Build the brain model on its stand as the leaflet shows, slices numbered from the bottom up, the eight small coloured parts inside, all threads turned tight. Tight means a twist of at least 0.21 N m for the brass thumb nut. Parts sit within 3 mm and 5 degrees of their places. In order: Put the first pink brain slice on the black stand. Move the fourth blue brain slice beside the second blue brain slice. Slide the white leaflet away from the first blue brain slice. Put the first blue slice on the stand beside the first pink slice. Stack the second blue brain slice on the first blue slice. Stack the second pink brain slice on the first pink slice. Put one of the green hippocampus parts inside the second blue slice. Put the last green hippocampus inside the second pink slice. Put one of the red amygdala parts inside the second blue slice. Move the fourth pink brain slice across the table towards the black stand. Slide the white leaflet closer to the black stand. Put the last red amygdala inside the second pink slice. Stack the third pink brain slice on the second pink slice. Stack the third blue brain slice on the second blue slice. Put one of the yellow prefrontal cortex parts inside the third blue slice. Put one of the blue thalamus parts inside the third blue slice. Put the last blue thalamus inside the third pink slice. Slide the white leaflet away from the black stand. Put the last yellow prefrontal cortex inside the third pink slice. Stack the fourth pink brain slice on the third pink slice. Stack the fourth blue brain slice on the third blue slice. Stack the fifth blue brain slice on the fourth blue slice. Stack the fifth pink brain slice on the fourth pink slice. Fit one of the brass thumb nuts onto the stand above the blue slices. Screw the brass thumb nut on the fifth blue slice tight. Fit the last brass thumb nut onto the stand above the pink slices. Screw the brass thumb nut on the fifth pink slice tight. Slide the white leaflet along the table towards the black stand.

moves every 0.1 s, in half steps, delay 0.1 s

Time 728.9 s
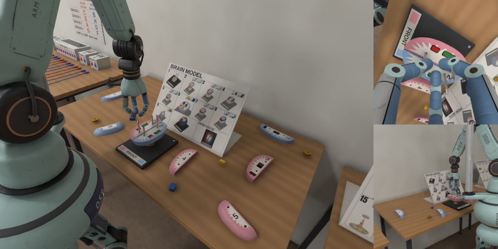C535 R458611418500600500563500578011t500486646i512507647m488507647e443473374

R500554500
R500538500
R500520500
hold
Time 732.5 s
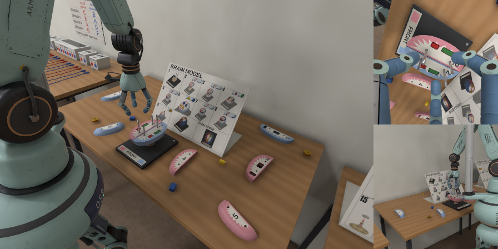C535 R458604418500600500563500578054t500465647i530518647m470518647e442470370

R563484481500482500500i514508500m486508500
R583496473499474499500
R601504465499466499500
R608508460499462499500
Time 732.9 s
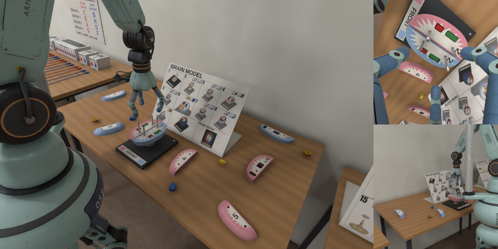C535 R470602414500600500553500585084t500449647i543525647m457525647e445470367

R611512457499460499500
R612514458499458499500
R611516460499456499500
R610518461499456499500
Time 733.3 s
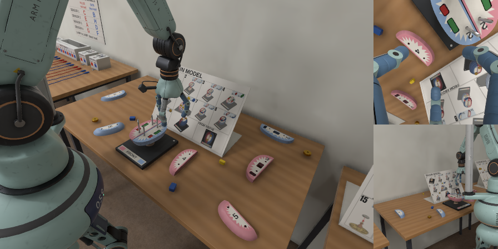C535 R494604406499600500526500597087t500448647i545526647m455526647e456474366

R610520464500458497500
R613522464500456497500
R611522465499456499500
R613524470499456499500
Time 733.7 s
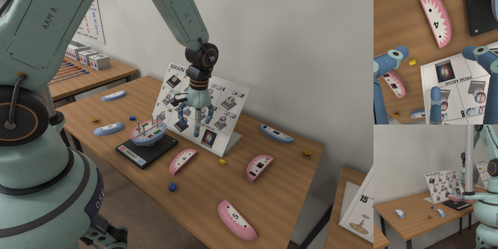C535 R517608398499600500494500600087t500448647i545526647m455526647e469481365

R612526474500458497500
R612530477500458497500
R614534481500460497500
R615538485500460497500
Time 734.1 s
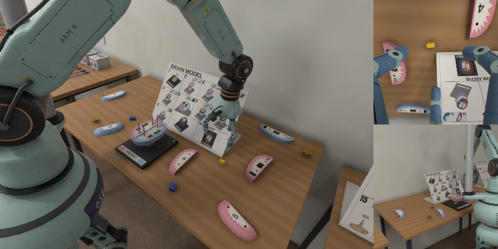C535 R542613392498600500462499593087t500448647i545526647m455526647e484493364

R613544491499462499500
R605548497499466499500
R587554502500474497500
R567556506500482497500
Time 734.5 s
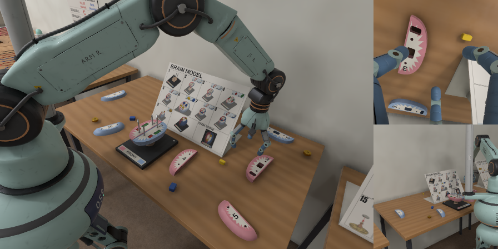C535 R568624390498600499436499577087t500448647i545526647m455526647e500519364

R543552506500490497500
R523546504
R507526504
R500510503501500499500
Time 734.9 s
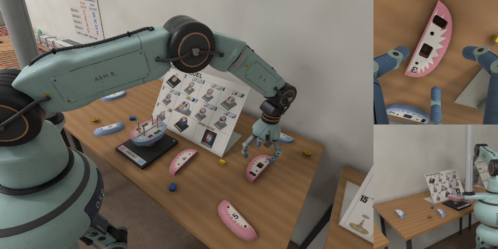C535 R576634391498600499431500572087t500448647i545526647m455526647e504531365

R499502501
hold
R501504501
R504526504500498500500
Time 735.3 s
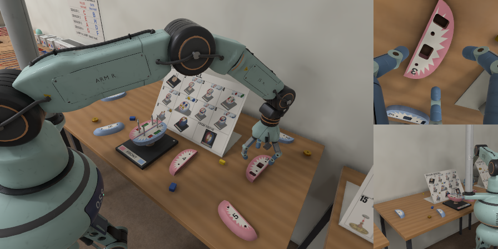C535 R576634391499600500431499572087t500448647i545526647m455526647e504531365

R506548508500496500500
R505552507
R503542503
R500524500
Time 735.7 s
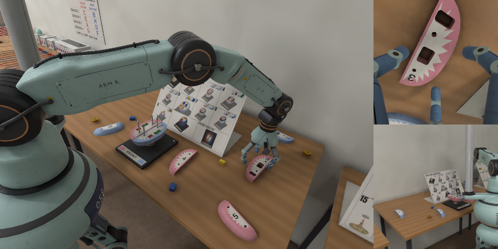C535 R577643392499600500430499571087t500448647i545526647m455526647e506538366

hold
R500500500
hold
Rt500505500i496498500m504498500
hold
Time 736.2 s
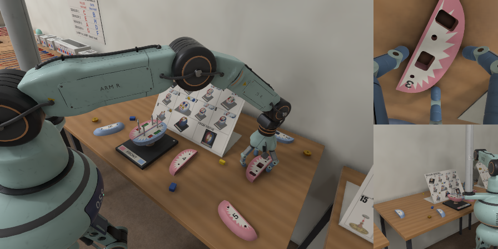C535 R577646392499600500430499571087t500448647i545526647m455526647e506541366

Rt500505500i496498500m504498500
Rt500505500i496497500m504497500
Rt500505500i496497500m504497500
Rt500500499i496497500m504497500
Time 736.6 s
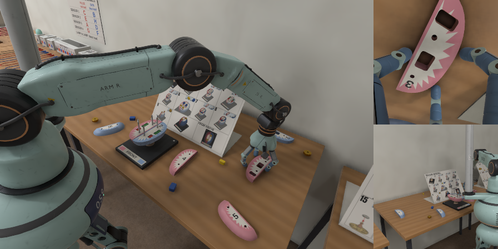C535 R577646392499600500430499571077t500453647i541524647m460524647e506541366

Rt500498500i496498500m504498500
Ri495498500m500501500
Ri495498500m499501500
Ri495497500
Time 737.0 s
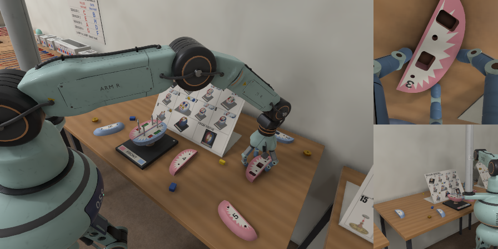C535 R577646392499600500430499571071t500453647i536521647m463522647e506541366

Rt500502500i498498500m503498500
Rt500507499i494496498m509495498
Rt500511498i489493496m514492497
Rt500512498i487492496m513492497
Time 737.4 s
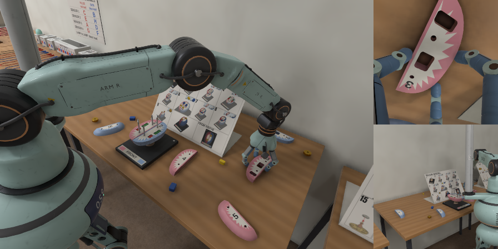C535 R577646392499600500430499571064t500454647i531519646m467521646e506541366

R500496500t500514497i488491496m512491497
R500480500t500515497i492491497m509490497
R497458500t500514498i493491498
R486432498i494491498m508489497
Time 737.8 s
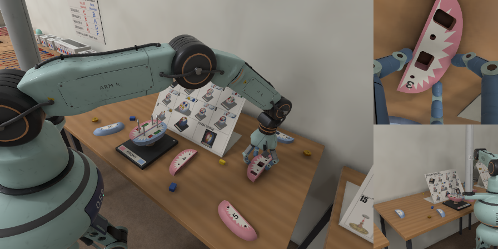C535 R577641392499600500430499571060t500455646i527519645m470521646e506537366

R467416495
R433416494
R403428494500498500500i494490497m507489497
R385440496499496501500
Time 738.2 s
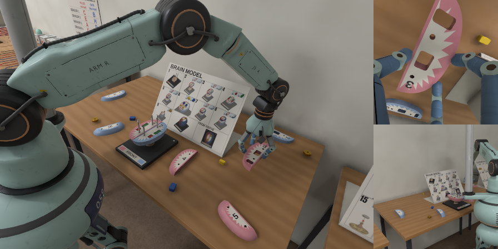C535 R564625391500600500429500571060t500454647i527518645m470520646e497512364

R378450501
R376458507500496503500i495490498m506489498
R375464514
R374466518499496501500
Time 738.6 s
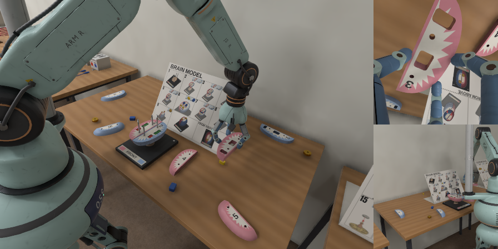C535 R541616391500600500428500569060t500454647i527517645m469519646e486496364

R374468524
R376472531500496503500
R376474537500496503500i496490498m505488497
R379476542500496503500
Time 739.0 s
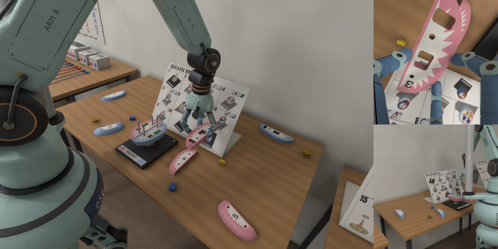C535 R514609397500600500426500567061t500454647i527517646m469519646e470481364

R379476548500496503500
R383480553t500515497i497490498
R384482557500496503500
R389484561
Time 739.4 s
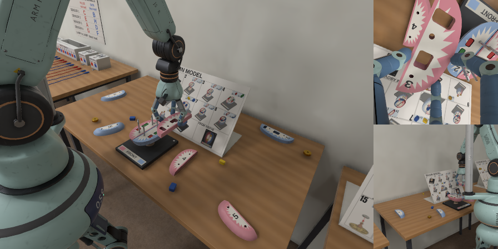C535 R488605407500600499425501566061t500453647i528517646m469518646e455474366

R394488564500498503500
R410496559500498503500
R429502552
R451510540501498501500
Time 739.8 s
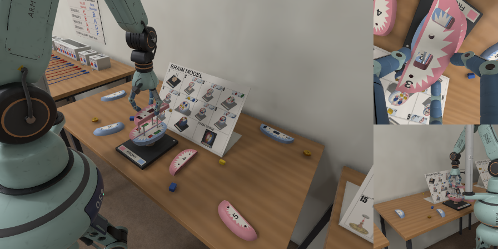C535 R466603420500600499423501564061t500453647i528516646m469518646e444472371

R468516527
R484512515
R495504506
hold
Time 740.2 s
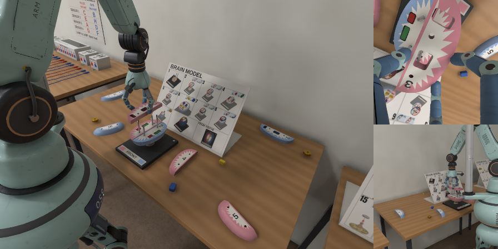C535 R461605424500600499423500564061t500453647i528516646m469518646e444473375

hold
R499502501499500501500
R497504503500502503500
R497506503500504503500
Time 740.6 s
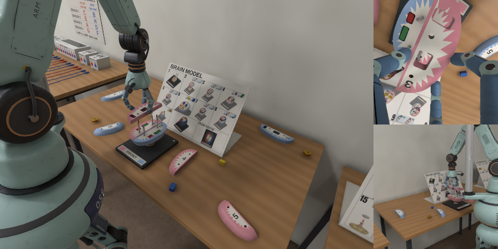C535 R461606424499600499423499564061t500453647i528516646m469518646e444473375

R499508501
R499508501499502501500
R499508501
R500510500
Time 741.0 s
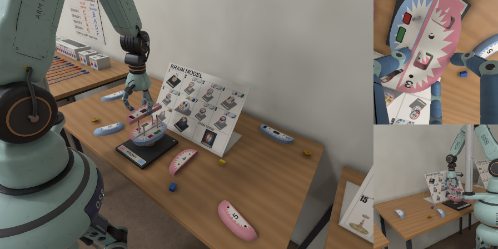C535 R461607424497600499425499566061t500453647i528516646m469518646e445474376

R500510500
R500510500
R500510500
R500510500
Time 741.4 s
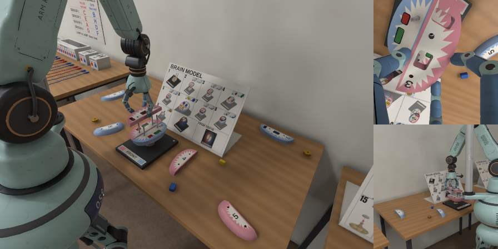C535 R461610425497600499424499566061t500453647i528516646m469518646e445475378

R500508500
R500508500
R500510500
R500508500
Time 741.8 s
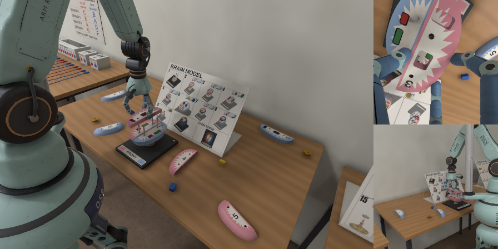C535 R461612425497600499424499566061t500453647i528516646m469518646e446476380

R500504500
hold
hold
R500516500
R500532500
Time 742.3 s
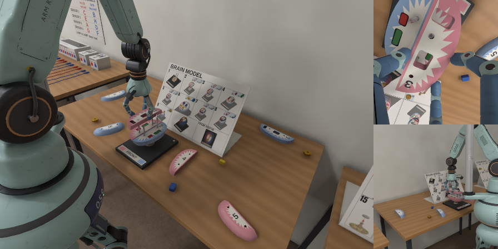C535 R461613425497600499424499566061t500453647i528516646m469518646e446477380

R500542500i498491498m504490498
R500542500
R500536500
R500524500
